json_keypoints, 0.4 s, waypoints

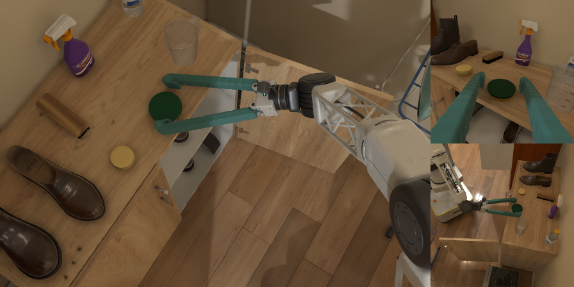R 981 377 864, 31 88 -36, 94 -34 0, 110. Camera 419 358 2045, 33 -7 -94, -22 -98 -1
{"arm": {"points": [943.1, 271.6, 907.7, 919.5, 399.0, 864.4, 1042.2, 354.9, 864.0]}}

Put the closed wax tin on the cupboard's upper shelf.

{"arm": {"points": [942.5, 272.2, 892.9, 919.3, 399.8, 850.3, 1042.0, 355.5, 850.1]}}
